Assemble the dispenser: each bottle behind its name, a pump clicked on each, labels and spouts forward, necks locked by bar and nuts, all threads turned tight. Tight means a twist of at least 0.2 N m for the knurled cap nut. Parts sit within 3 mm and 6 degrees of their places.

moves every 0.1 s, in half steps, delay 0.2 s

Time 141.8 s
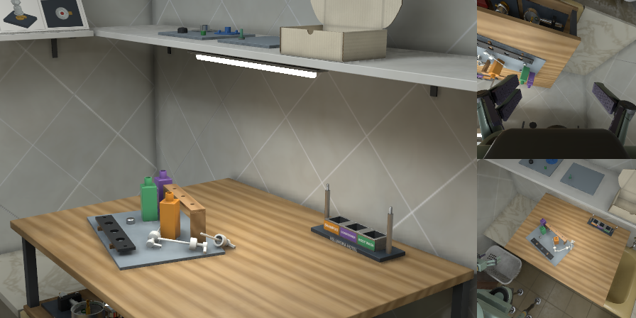C515 R321620721548574546424510564120e238647686

hold
Re508506514
Re521520537
Re532524551
Re537522553
Re528512538
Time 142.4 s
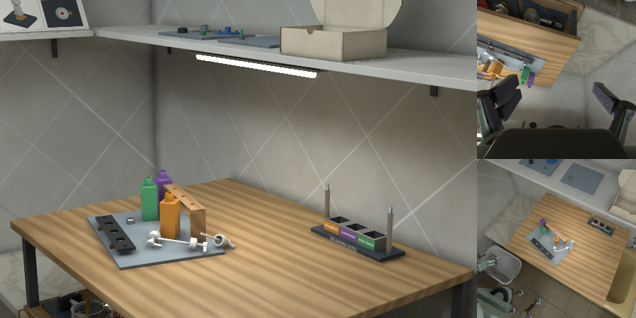C515 R321620721549574546424510565120e240649689

hold
hold
hold
B501499500
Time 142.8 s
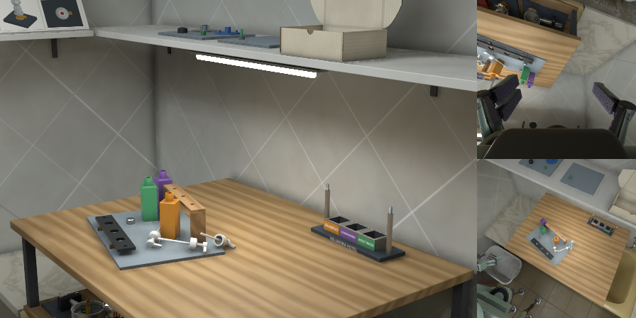C515 R321620721549574546424510564120e245652697

B504495498
B508488496
B513481494
B517475493
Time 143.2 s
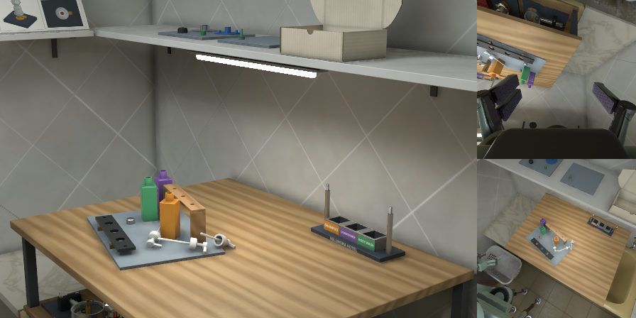C515 R323620721549574546424510565120e246652697

B521470491
B524465490
B526462488
B528459488
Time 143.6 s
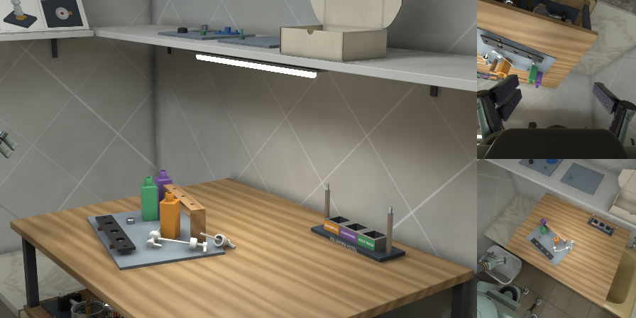C515 R339620716550574545426510567120e260652694

B529458487
B528459488
B527461488
B524464489
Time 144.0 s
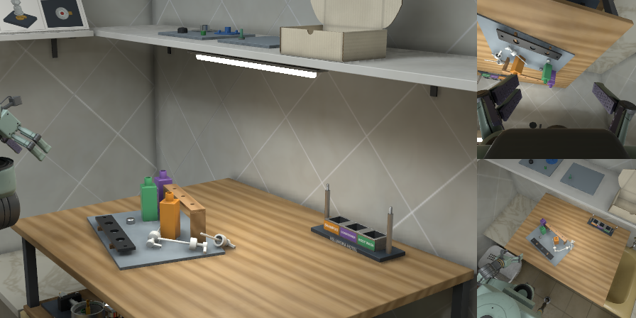C515 R363620708551575543428509569120e283652690

B522468490
B518474492
B514480494
B509486496
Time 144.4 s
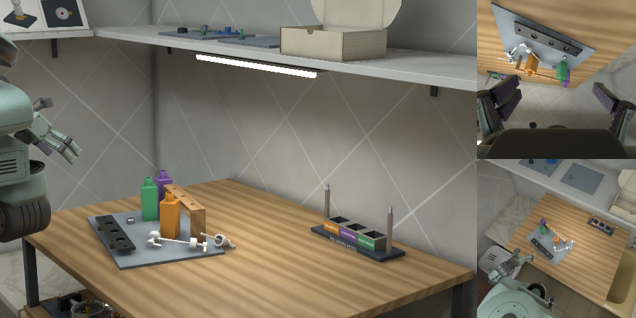C515 R384620701552575541431509571120e304652685

B505493498
hold
hold
hold
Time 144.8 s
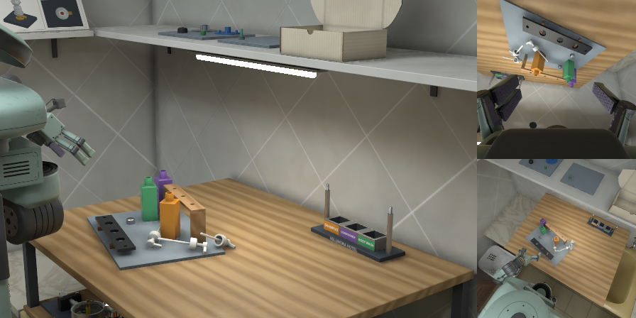C515 R391620698553575541431509572120e313652683

hold
hold
R517502499500502500460e490490493
R538506496502502499460e483476486
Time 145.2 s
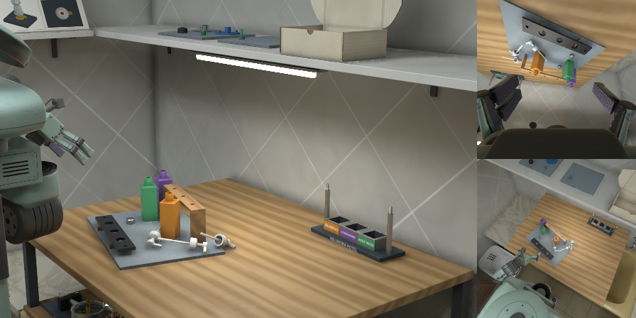C515 R390620699553574541431510572120e313652683

R571512492502504499460e477454484
R599518490504506498460e485430491
R616520489504506498460e508430523
R624522488503508497460e542438554
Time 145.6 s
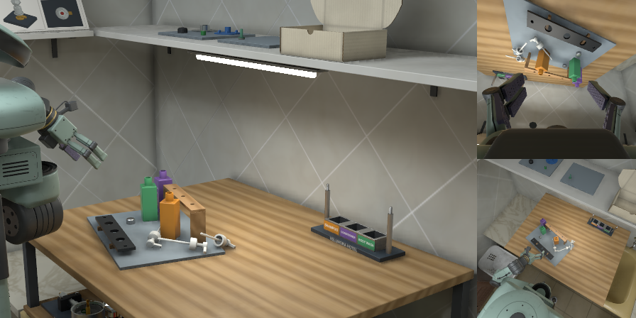C515 R401622698554574540433509574103e310646681

R628522486503510497460e564444570
R626522487505510496460e576450571
R628520486505508496465e587446571
R626520487505508496500e595448565
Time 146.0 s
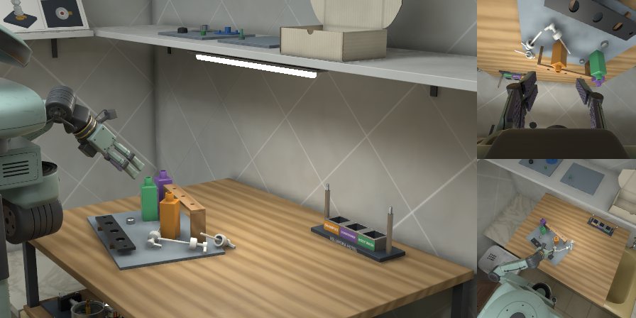C515 R427627695556573539437508577066e317632690

R628522486505508496500e606452560
R629522485505508496500e610456554
R628522486505508496500
R626520487503508497500
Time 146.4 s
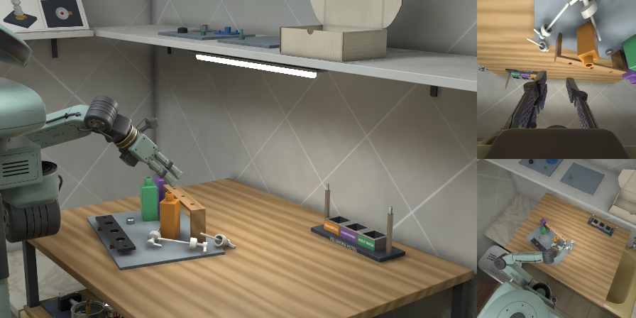C515 R454632693560571538441507581036e337620703

R626520487503508497500e625494534
R626520487505508496500e623502525
R628520486505508496500
R628520486505508496500
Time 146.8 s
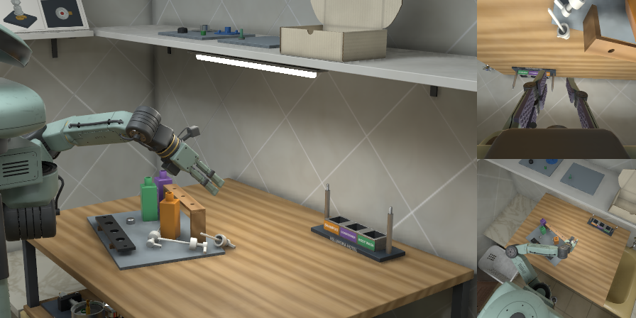C515 R481636690563569536446506584036e362614712

R626520487503508497500
R626520487503508497500
R628522486505508496500
R628522486505508496500
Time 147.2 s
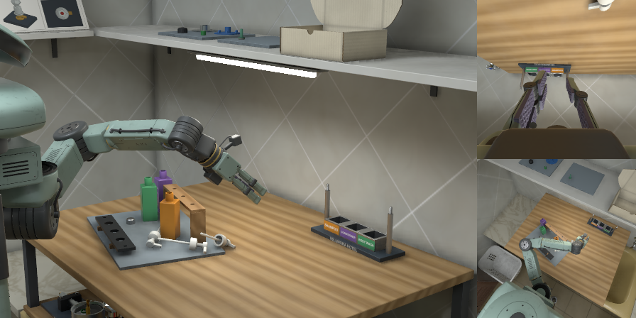C515 R507641687566567534451505587036e388614713

R626520487505508496500
R626520487503510497500e597514467
R625522485503510497500e595516462
R628520486505508496500e596520455
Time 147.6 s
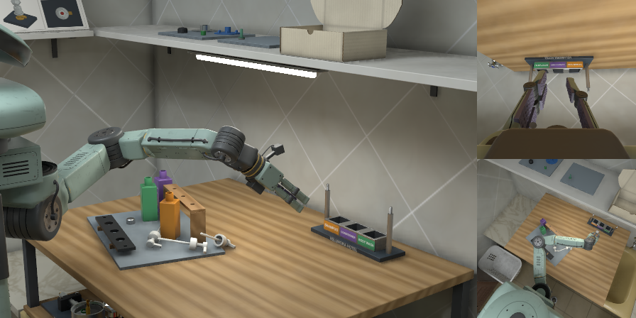C515 R534646685569565532456503590036e411617709

R628522486505508496500e596520446
R628522486505508496500
R623520486505508496500
R612518487503508497500
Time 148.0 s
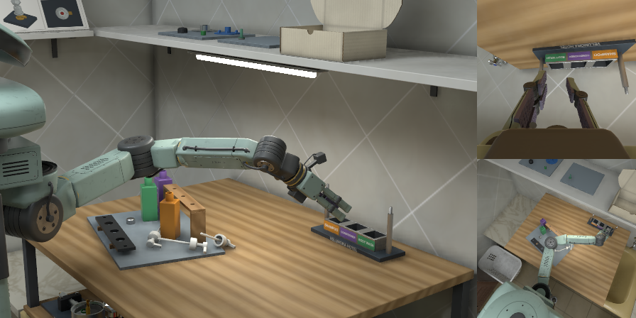C515 R561650682571564529461501592036e431620699

R584514491503506497500
R554510493
R527504497
hold
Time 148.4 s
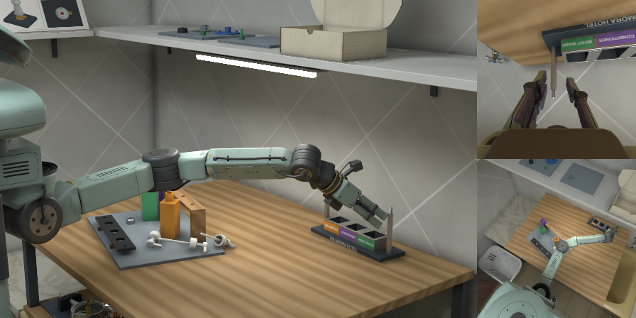C515 R581654680573562527465500594036e448625685

hold
hold
hold
R505504502
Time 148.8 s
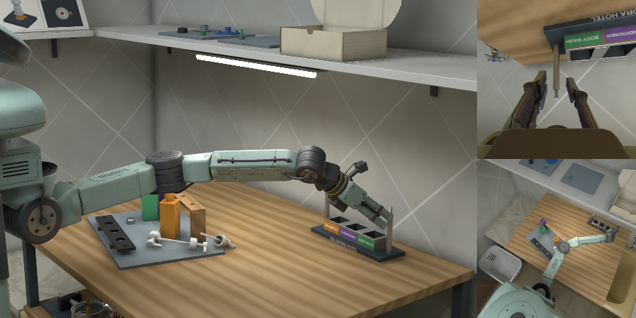C515 R583654680574562527465500594036e450626682

R511510504
R523518507
R531526510
R534528511
R534526511
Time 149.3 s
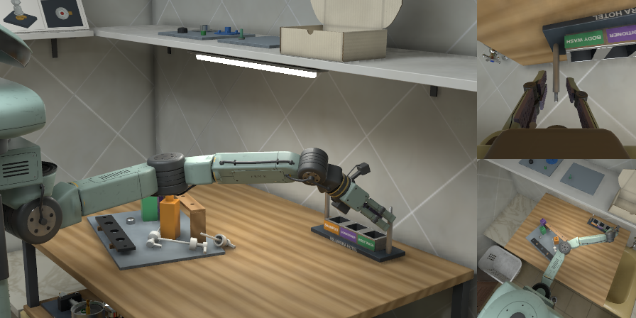C515 R586656681574562527465500594036e452627680

R526520508
R516512506
R508506503
hold
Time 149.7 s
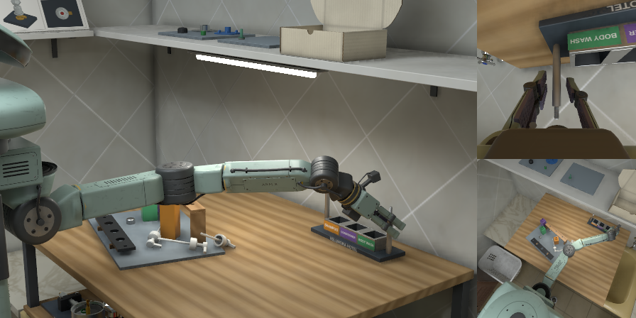C515 R593662683574562527466500594036e457630672

R500500500
R500500500500500500464
hold
R500500500
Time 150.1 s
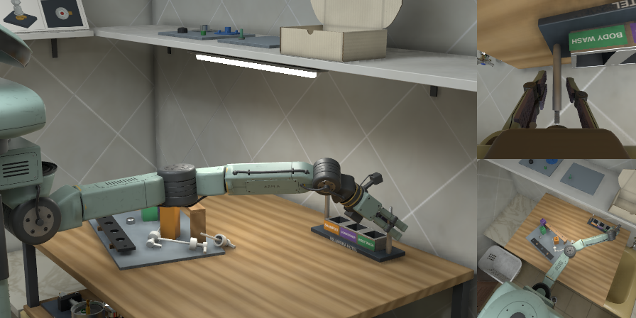C515 R594662683574562527466500594036e458631671

hold
hold
hold
hold
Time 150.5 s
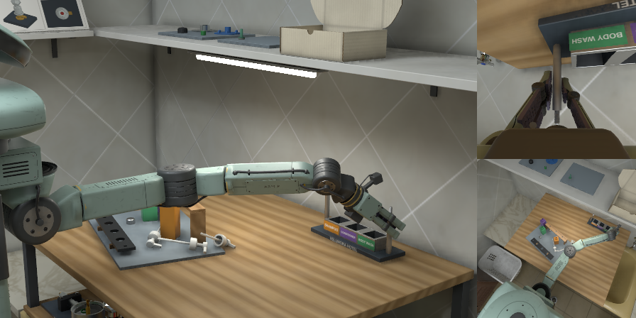C515 R594662683574562527465500594013e458631671

hold
hold
hold
hold
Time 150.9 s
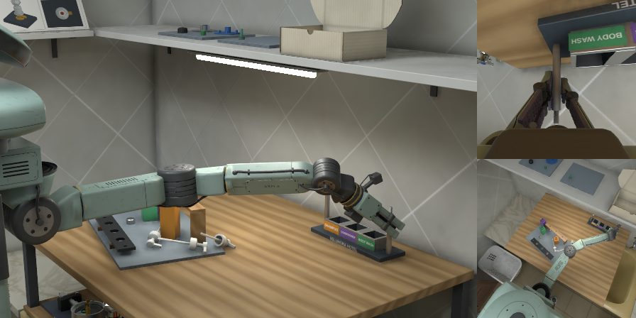C515 R594662683574562527465501594013e458631671

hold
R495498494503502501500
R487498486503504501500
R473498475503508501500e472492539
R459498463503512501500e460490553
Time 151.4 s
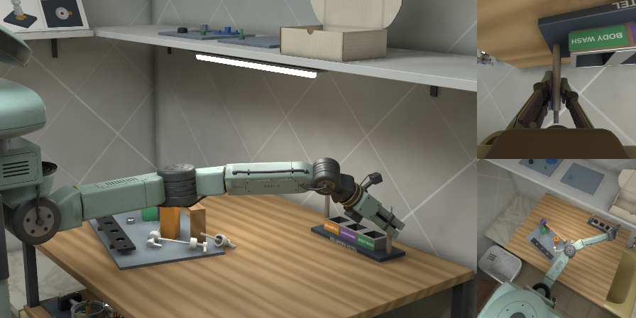C515 R594662683574562527466501594012e458631672

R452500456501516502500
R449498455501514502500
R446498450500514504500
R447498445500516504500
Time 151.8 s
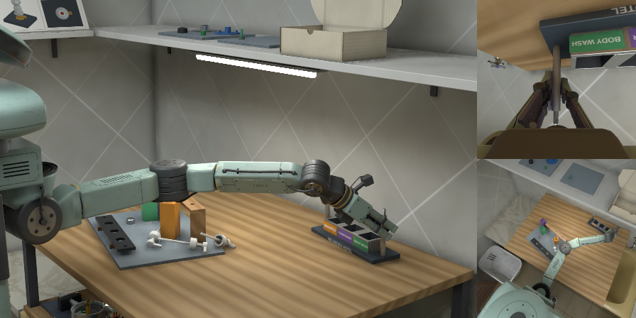C515 R587663678577560521473501596013e451631681

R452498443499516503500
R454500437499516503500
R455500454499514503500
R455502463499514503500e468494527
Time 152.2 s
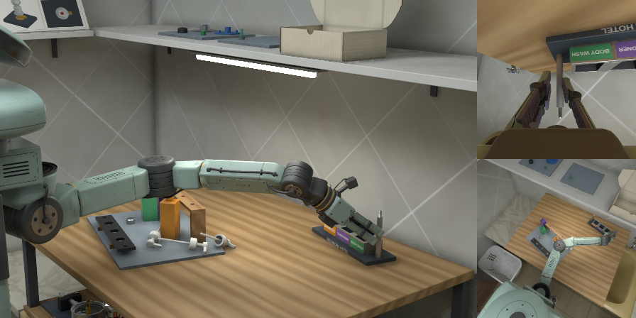C515 R577662670578561514482499598017e443630690

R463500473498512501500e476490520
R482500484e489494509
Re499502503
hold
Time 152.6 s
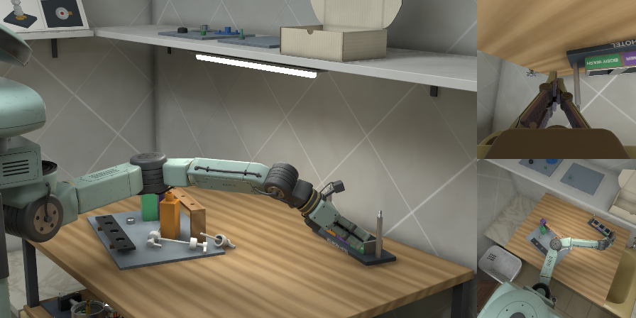C515 R568662661579561507492499600000e438629695

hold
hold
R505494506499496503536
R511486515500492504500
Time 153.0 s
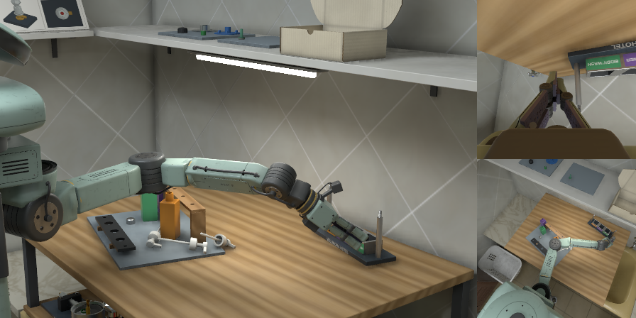C515 R568662661579561506492500600000e438630695

R524478529498486510500
R532476542498480514500
R536474545496478515500
R535474543498478514500
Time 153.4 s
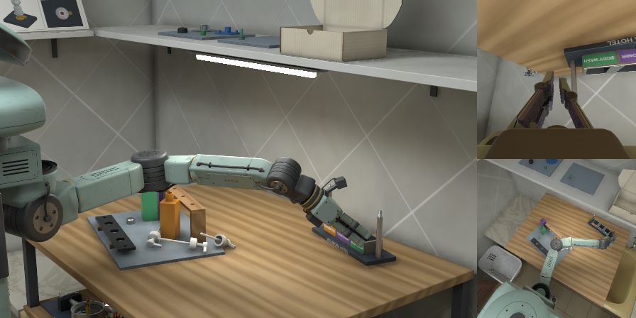C515 R570660664576564510486500599014e441627692

R526482532499484512500
R518488520499490507500
R507494510499494503500
hold
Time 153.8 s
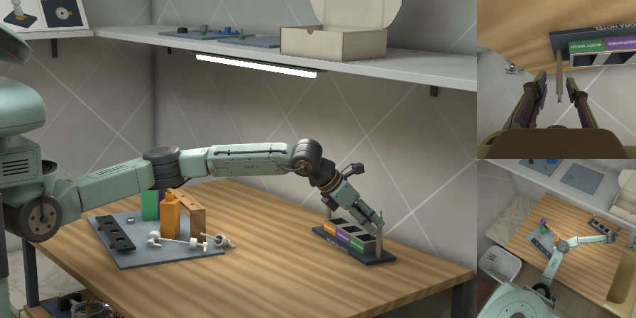C515 R577655673566572519472500596036e449623683

hold
hold
hold
hold
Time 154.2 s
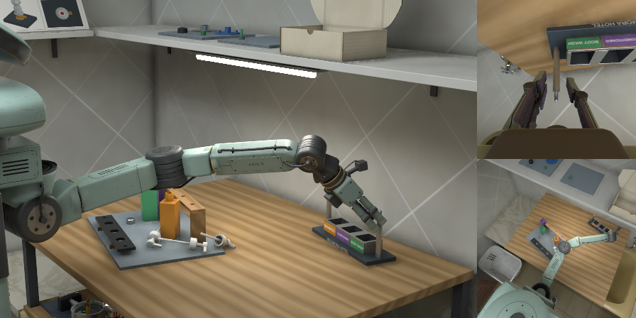C515 R578654674565573520470500595036e451622681

hold
R502504499
R502506499
hold
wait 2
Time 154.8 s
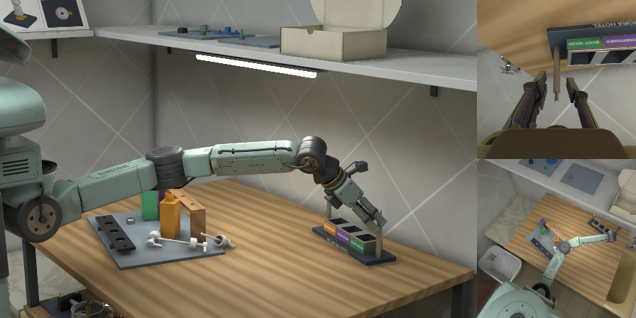C515 R578655674565573520470500595036e451623681

R503504501
R508512503
R519524507
R526530510
R528534509
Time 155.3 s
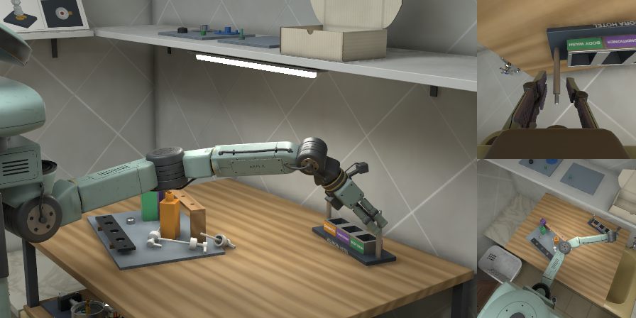C515 R579656674565573520470500595036e451623680

R527532507
R521526508
R513516505
hold
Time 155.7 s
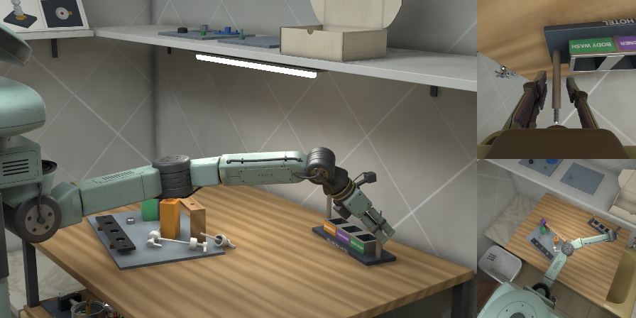C515 R585663676565573520470500595036e456627675

hold
R500498500500500500464
hold
R500500500
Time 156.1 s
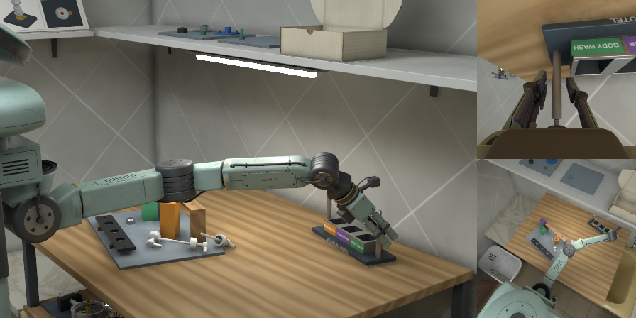C515 R587665676565573520470500595036e457629673

hold
hold
hold
hold
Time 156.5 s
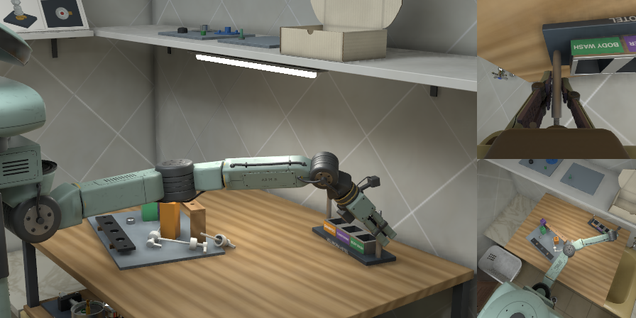C515 R587665676565573520470500595013e457629673

hold
hold
hold
hold
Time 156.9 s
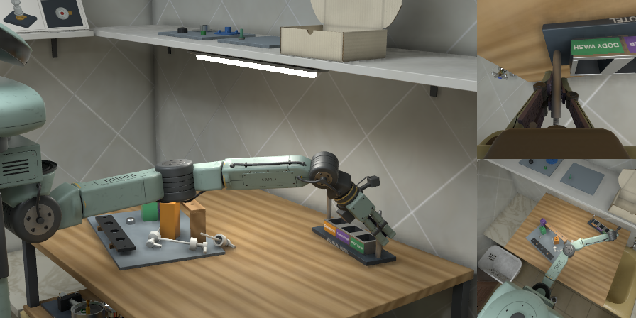C515 R587665676565573519470501595012e457629673

hold
R496500495503502501500
R489500490503504501500e490492516
R475500478503508501500e479490531
